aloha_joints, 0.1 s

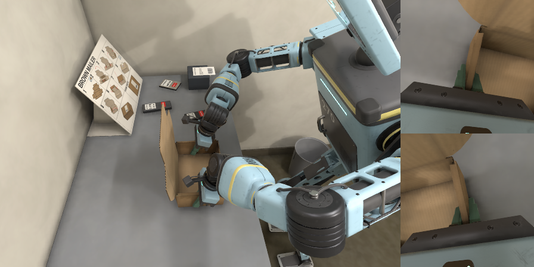R joints 94 26 -86 96 -131 80 73, 566 -102 21, 39 -2 -92, -2 -100 1, 9. L joints 121 25 -121 97 -115 55 83, 571 128 24, 39 0 -92, -1 -100 0, 9. Torso joints 418. Base. Camera 591 559 801, -6 -69 -72, -100 8 0
[2.112, 0.441, -2.119, 1.697, -2.000, 0.966, 1.455, 0.08, 1.644, 0.462, -1.495, 1.669, -2.294, 1.393, 1.267, 0.09, 0.418, 0.000, 0.000, 0.000]

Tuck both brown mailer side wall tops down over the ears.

[2.113, 0.439, -2.121, 1.702, -2.015, 0.967, 1.461, 0.45, 1.642, 0.452, -1.512, 1.673, -2.345, 1.398, 1.298, 0.45, 0.417, 0.000, 0.000, 0.000]
